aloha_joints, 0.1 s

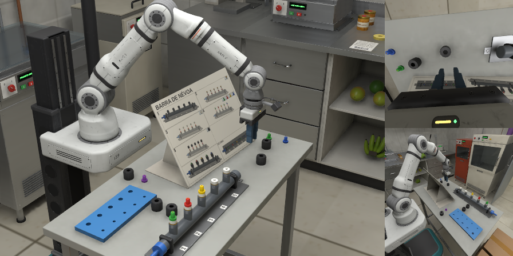R joints -19 34 93 0 53 19, 602 183 96, -1 0 -100, 0 -100 0, 23. Torso joints 495. Camera 1303 -1326 987, -47 75 -46, 85 53 -1
[-0.327, 0.598, 1.626, -0.003, 0.925, 0.328, 0.21, 0.495]

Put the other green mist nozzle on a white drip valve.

[-0.415, 0.646, 1.569, 0.003, 0.931, 0.412, 0.21, 0.495]
